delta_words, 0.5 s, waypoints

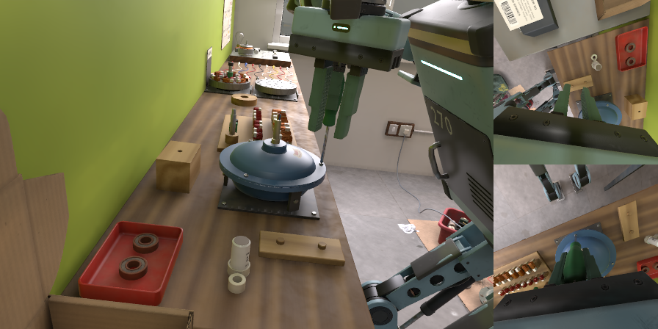R 184 176 714, 1 100 -1, -21 0 -98, 27. L 109 129 416, -1 100 1, -84 -1 55, 22. Base. Camera 387, 4 42 91, 100 -9 0

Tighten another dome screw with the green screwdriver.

R right 2 down 4 away 2 tipaway 1 cw 65 close 27 L right 0 tipaway 0 B501500500
